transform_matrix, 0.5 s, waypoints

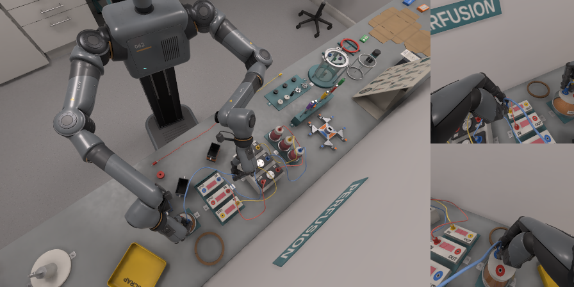R 753 -183 935, -12 38 -92, 98 17 -6, 0, tips 13 37 123, 24 55 126, 6 44 121, -14 43 56. L 690 52 1035, 6 -36 -93, -98 -18 0, 0, tips 17 -40 123, 24 -59 127, 6 -31 113, -14 -43 56. Base. Camera 809 -144 1780, -33 23 -92, 47 88 6
right matrix: -0.132 0.984 -0.119 0.753 0.910 0.168 0.378 -0.183 0.392 -0.059 -0.918 0.935; gripper: 0.000; thumb: 0.013 0.037 0.123; index: 0.024 0.055 0.126; middle: 0.006 0.044 0.121; ring: -0.014 0.043 0.056
left matrix: 0.164 -0.984 0.064 0.690 -0.917 -0.176 -0.358 0.052 0.364 0.001 -0.931 1.035; gripper: 0.000; thumb: 0.017 -0.040 0.123; index: 0.024 -0.059 0.127; middle: 0.006 -0.031 0.113; ring: -0.014 -0.043 0.056
base: 0.000 0.000 0.000

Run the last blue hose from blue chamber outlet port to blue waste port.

right matrix: -0.132 0.984 -0.117 0.751 0.910 0.167 0.379 -0.183 0.392 -0.057 -0.918 0.916; thumb: 0.026 0.085 0.091; index: 0.021 0.020 0.107; middle: 0.006 0.029 0.109; ring: -0.013 0.043 0.056
left matrix: 0.164 -0.984 0.063 0.690 -0.917 -0.176 -0.359 0.052 0.364 0.001 -0.931 1.035; thumb: 0.024 -0.080 0.098; index: 0.021 -0.015 0.103; middle: 0.006 -0.028 0.110; ring: -0.013 -0.043 0.056
